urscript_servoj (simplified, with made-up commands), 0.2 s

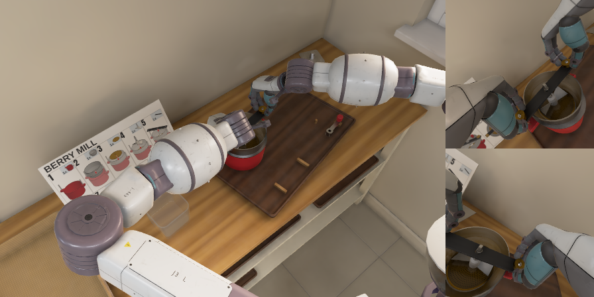R joints 102 30 -94 89 61 -57 49, 825 -3 177, -2 0 -100, 94 33 -1, 22, tips 20 36 153, 34 78 154, 9 80 155. L joints 114 48 -110 112 51 -68 85, 724 180 177, 0 1 -100, -99 -17 0, 22, tips 23 -36 153, 34 -78 155, 9 -79 155. Torso joints 525. Base. Camera 65 381 1146, 54 -17 -82, -32 -95 -2
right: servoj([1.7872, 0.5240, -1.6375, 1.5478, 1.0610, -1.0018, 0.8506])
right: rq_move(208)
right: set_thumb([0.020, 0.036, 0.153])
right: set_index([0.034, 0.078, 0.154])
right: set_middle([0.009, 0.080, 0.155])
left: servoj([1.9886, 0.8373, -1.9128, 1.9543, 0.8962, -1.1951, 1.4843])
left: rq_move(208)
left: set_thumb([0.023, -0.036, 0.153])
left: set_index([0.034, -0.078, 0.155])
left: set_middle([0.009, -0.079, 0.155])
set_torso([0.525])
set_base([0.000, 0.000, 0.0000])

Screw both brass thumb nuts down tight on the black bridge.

right: servoj([1.7481, 0.4641, -1.5863, 1.5586, 0.8758, -1.2674, 1.2380])
right: rq_move(239)
right: set_thumb([0.022, 0.042, 0.152])
right: set_index([0.034, 0.075, 0.154])
right: set_middle([0.009, 0.075, 0.153])
left: servoj([1.9938, 0.9061, -1.9220, 1.9335, 0.9875, -0.9301, 1.0802])
left: rq_move(241)
left: set_thumb([0.022, -0.043, 0.152])
left: set_index([0.033, -0.076, 0.154])
left: set_middle([0.009, -0.076, 0.154])
set_base([0.000, 0.000, -0.0001])
